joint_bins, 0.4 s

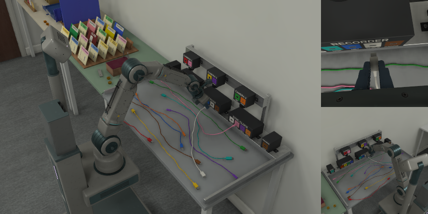R joints -2 24 -6 102 8 26 -10, 663 -23 70, 49 0 -87, 1 -100 1, 14. Torso joints 330. Base. Camera -366 -1210 1279, 41 67 -62, 84 -54 -2

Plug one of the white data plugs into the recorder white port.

128 130 128 127 128 127 129 0 128 128 128 128
